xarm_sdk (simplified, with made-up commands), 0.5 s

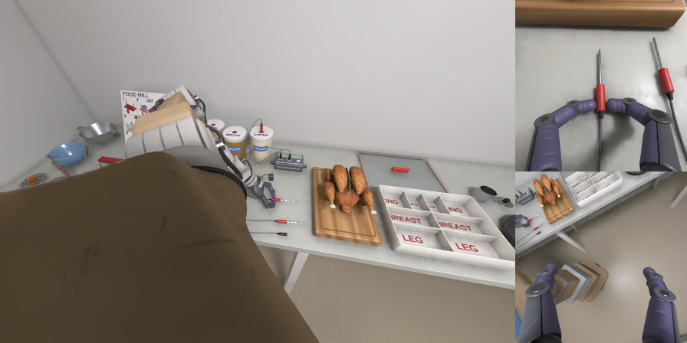R 285 -292 412, 36 38 -85, 48 -86 -18, 126, tips 0 -74 146, 0 74 147. L 296 486 4, 57 -30 -76, -46 -89 0, 13, tips 0 15 130, 0 -14 130. Base. Head 67 45. Camera 44 76 645, 28 65 -70, 92 -39 0
right.set_servo_cartesian([285.0, -292.3, 412.5, -167.8, -29.8, 23.2])
right.set_gripper_position(850)
right.move_thumb(0.0, -74.4, 146.1)
right.move_index(0.0, 73.6, 146.7)
left.set_servo_cartesian([295.6, 486.0, 3.5, 179.7, -40.3, -27.0])
left.set_gripper_position(90)
left.move_thumb(0.0, 15.5, 129.9)
left.move_index(0.0, -14.5, 130.4)
base.move(0.0, 0.0, 0.0)
head.move(67.1, 44.7)

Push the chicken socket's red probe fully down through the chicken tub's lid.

right.set_servo_cartesian([285.1, -292.2, 412.5, -167.8, -29.8, 23.2])
left.set_servo_cartesian([295.5, 486.1, 3.5, 179.7, -40.3, -27.0])
left.set_gripper_position(0)
left.move_thumb(0.0, 3.4, 122.4)
left.move_index(0.0, 5.8, 118.1)
base.move(0.1, -0.1, 0.0)
head.move(67.0, 44.7)
